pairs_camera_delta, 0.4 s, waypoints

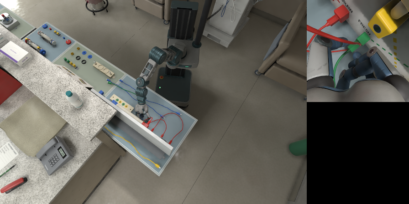R -95 145 1454, -3 85 52, -87 -28 41, 22, tips 0 -45 157, -17 0 125, 0 -4 144, 23 0 95. Base. Camera 2247, -3 -41 -91

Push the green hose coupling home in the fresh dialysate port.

position x=-1 y=+19 z=+24 grip=-15 thumb thumb_x=+0 thumb_y=-1 thumb_z=+0 index index_x=-4 index_y=+0 index_z=-4 middle middle_x=+0 middle_y=-4 middle_z=-3 ring ring_x=+1 ring_y=+0 ring_z=+3 | base forward=+0 left=+0 turn_left=+0.0
